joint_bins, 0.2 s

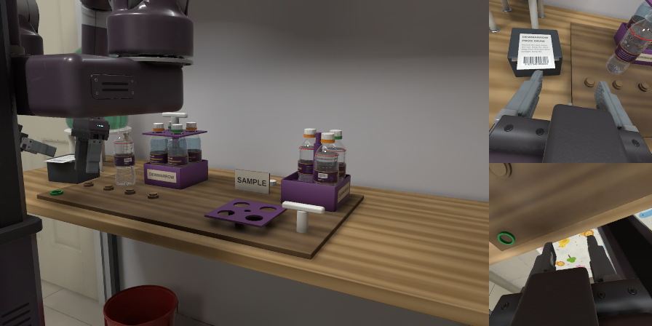R joints -61 49 30 73 17 32 57, 252 204 107, -18 3 -98, -21 -98 1, 48. L joints 89 47 54 89 -90 -66 -12, 280 421 129, 90 -9 -42, -10 -100 1, 80. Torso joints 810. Base. Camera -407 -617 315, 86 47 -20, 48 -88 0

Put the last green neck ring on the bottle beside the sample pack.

120 141 121 114 127 136 133 131 128 128 128 128 128 128 128 216 128 128 128 128
